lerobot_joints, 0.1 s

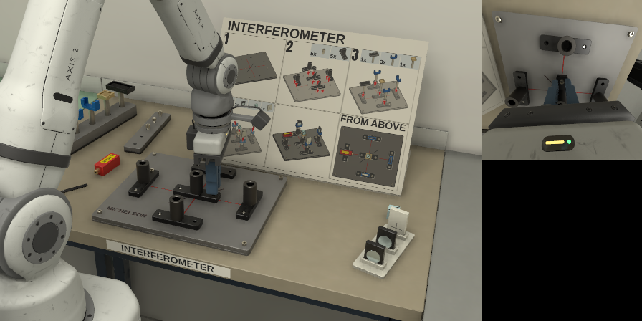R joints 19 24 124 0 32 -115, 461 -137 45, 0 0 -100, -99 -10 0, 14. Torso joints 491. Base. Camera -489 -426 670, 84 21 -50, 25 -97 1
{"j1.pos": 18.8, "j2.pos": 23.7, "j3.pos": 124.2, "j4.pos": -0.1, "j5.pos": 32.1, "j6.pos": -114.6, "grip.pos": 12, "t1.pos": 490.6, "forward.pos": 0.0, "left.pos": 0.0, "turn_left.pos": 0.0}

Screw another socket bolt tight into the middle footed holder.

{"j1.pos": 18.8, "j2.pos": 24.7, "j3.pos": 124.5, "j4.pos": -0.1, "j5.pos": 30.8, "j6.pos": -139.6, "grip.pos": 12, "t1.pos": 490.6, "forward.pos": 0.0, "left.pos": 0.0, "turn_left.pos": 0.0}
